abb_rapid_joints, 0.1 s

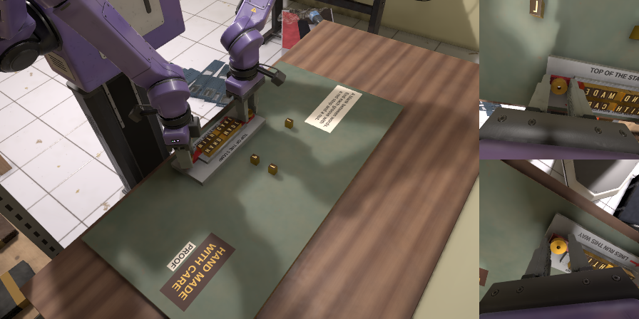R joints 144 0 25 125 -26 -31 19, 378 -109 51, 0 0 -100, -66 75 0, 31. L joints 112 33 56 120 -63 -74 -78, 397 96 51, 0 0 -100, 4 -100 0, 31. Torso joints 712. Camera 871 -423 687, -46 46 -76, 76 64 -8
T_ROB_R: MoveAbsJ [144.4,0.2,25.3,124.7,-25.8,-30.9,18.6], vmax, fine, tool0;
T_ROB_R: g_MoveTo 31.2;
T_ROB_L: MoveAbsJ [112.4,33.3,55.8,119.9,-62.8,-73.6,-77.9], vmax, fine, tool0;
T_ROB_L: g_MoveTo 31.1;
Set_torso [712.4];

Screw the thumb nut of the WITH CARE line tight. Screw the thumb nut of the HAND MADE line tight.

T_ROB_R: MoveAbsJ [140.3,8.1,29.1,124.4,-39.9,-37.5,-6.2], vmax, fine, tool0;
T_ROB_L: MoveAbsJ [117.5,30.0,50.7,119.9,-61.0,-67.8,-41.6], vmax, fine, tool0;
